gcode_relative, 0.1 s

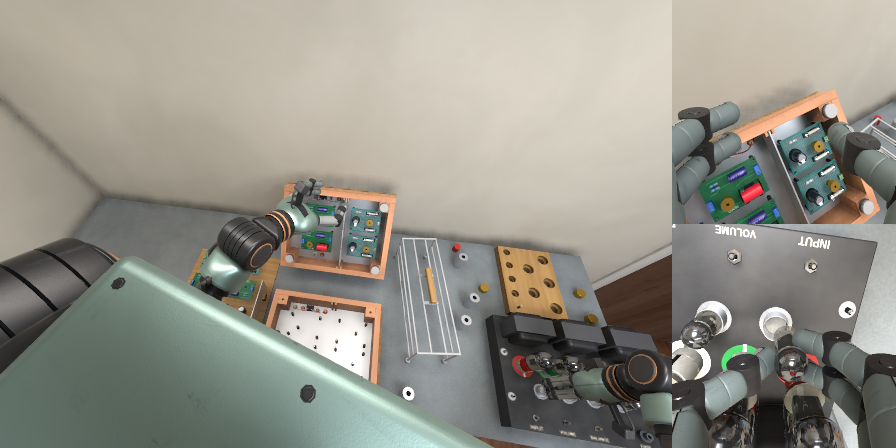R 376 -413 943, -3 5 -100, -45 89 6, 9, tips 0 -12 144, 12 14 146, -12 14 146. L 472 218 1193, 90 -20 -38, -25 -96 -10, 59, tips 0 39 146, 12 -37 147, -12 -37 147. Base. Camera 116 30 1681, 51 24 -83, 43 -90 0

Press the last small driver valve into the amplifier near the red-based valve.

T1 G91 G1 X0.5 Y-0.1 Z-0.7 A0.0 B0.0 C0.0 S0.0
T2 G91 G1 X0.4 Y0.0 Z-0.2 A0.0 B0.0 C0.0 S59.5
